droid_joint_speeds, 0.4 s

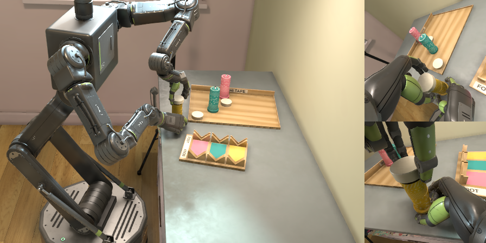R joints 44 30 -91 113 -3 -45 119, 363 88 13, -6 72 -70, 100 8 0, 37, tips 15 12 124, 15 83 126, 6 44 74, -10 40 66, -21 39 60. L joints 102 13 -114 120 81 -102 167, 366 91 131, 0 0 -100, -48 -88 0, 56, tips 15 -11 124, 23 -82 125, 6 -82 125, -10 -40 66, -21 -39 59. Torso joints 410. Base. Camera 646 -1458 1081, -14 82 -56, 98 20 5

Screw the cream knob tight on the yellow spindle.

[0.01, -0.02, -0.01, -0.02, 0.03, -0.02, -0.01, 0.85, 0.004, 0.027, -0.007, 0.005, -0.029, -0.007, 0.000, 0.000, -0.006, 0.000, -0.001, -0.003, -0.001, 0.001, -0.007, 0.03, 0.00, -0.04, 0.03, 0.01, 0.04, 0.02, 0.68, 0.003, -0.030, -0.007, -0.002, 0.007, -0.002, 0.000, 0.006, -0.003, 0.000, 0.000, -0.007, -0.001, 0.000, -0.005, 0.001, 0.000, 0.000, 0.000]
